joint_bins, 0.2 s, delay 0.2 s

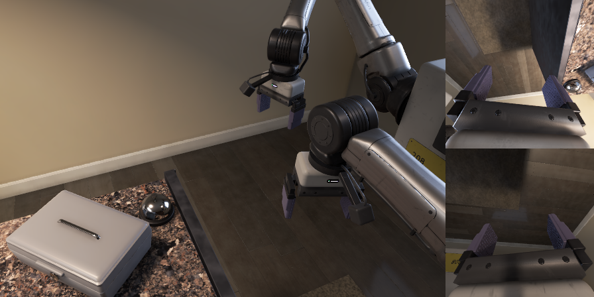R joints -8 137 15 134 -52 61 27, 338 -295 164, 1 1 -100, 29 -96 -1, 94. L joints 104 21 -82 104 -75 97 -26, 447 17 181, 2 -4 -100, 93 -37 3, 94. Torso joints 255. Camera 769 344 633, -32 -73 -61, -92 40 0

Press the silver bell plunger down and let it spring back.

127 128 127 129 126 126 129 255 127 128 127 129 127 127 128 255 128
